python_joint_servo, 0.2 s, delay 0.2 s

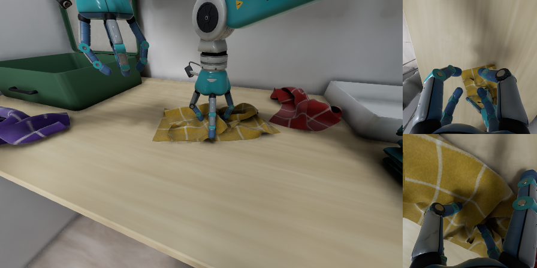R joints 89 16 -90 62 -86 73 -27, 513 -11 813, 0 0 -100, 0 -100 0, 42, tips 0 -27 123, 96 0 108, 0 29 123, -93 0 112. L joints 93 52 -82 99 -81 83 97, 472 172 949, 0 0 -100, 84 54 0, 43, tips 0 28 123, 29 0 123, 0 -28 123, -29 0 123. Torso joints 403. Base. Head 2 36. Camera 164 3 1010, 81 3 -59, 4 -100 0
right.servo_j([1.546, 0.275, -1.568, 1.078, -1.495, 1.274, -0.473])
right.gripper.move(0.042)
right.move_thumb(0.000, -0.027, 0.123)
right.move_index(0.096, 0.000, 0.108)
right.move_middle(0.000, 0.029, 0.123)
right.move_ring(-0.093, 0.000, 0.112)
left.servo_j([1.626, 0.911, -1.426, 1.722, -1.405, 1.446, 1.695])
left.gripper.move(0.043)
left.move_thumb(0.000, 0.028, 0.123)
left.move_index(0.029, 0.000, 0.123)
left.move_middle(0.000, -0.028, 0.123)
left.move_ring(-0.029, 0.000, 0.123)
torso.move(0.403)
base.move(0.000, 0.000, 0.000)
head.move(0.036, 0.628)

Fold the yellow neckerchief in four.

right.servo_j([1.539, 0.271, -1.573, 1.072, -1.498, 1.271, -0.475])
right.gripper.move(0.011)
right.move_thumb(0.000, -0.010, 0.116)
right.move_index(0.092, 0.000, 0.111)
right.move_middle(0.000, 0.006, 0.114)
right.move_ring(-0.094, 0.000, 0.111)
left.servo_j([1.627, 0.910, -1.426, 1.720, -1.405, 1.446, 1.694])
left.move_middle(0.000, -0.029, 0.123)
